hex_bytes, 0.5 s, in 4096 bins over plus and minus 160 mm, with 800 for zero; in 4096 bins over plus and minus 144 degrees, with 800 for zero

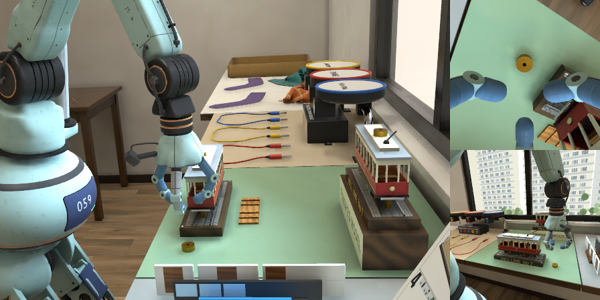R -101 384 884, 0 100 0, 10 0 100, 38, tips 0 -27 133, 23 14 132, -24 13 133. Base. Camera 478, -2 30 95, 100 6 0

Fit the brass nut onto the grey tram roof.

80C7FEAA07FF8017FABB9800800800800800800800800800800800800
